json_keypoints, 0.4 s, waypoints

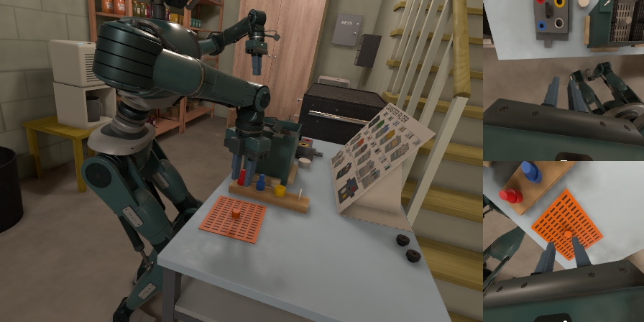R 343 -298 110, 0 1 -100, 76 -65 0, 33. L 351 299 316, 15 -15 -98, -50 -87 6, 18. Base. Camera 333 -948 433, 0 92 -39, 99 5 13
{"right": {"points": [343.1, -298.4, 229.8, 322.9, -280.3, 109.9, 363.1, -314.9, 109.6]}, "left": {"points": [332.7, 317.3, 432.8, 341.2, 282.6, 316.7, 360.0, 315.4, 314.4]}, "base": [0.0, 0.0, 0.000]}

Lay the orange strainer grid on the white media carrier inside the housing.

{"right": {"points": [340.3, -316.0, 156.9, 320.7, -298.2, 36.9, 360.6, -333.0, 36.9]}, "left": {"points": [332.9, 317.3, 432.9, 341.3, 282.6, 316.7, 360.2, 315.5, 314.5]}, "base": [0.0, 0.2, 0.000]}
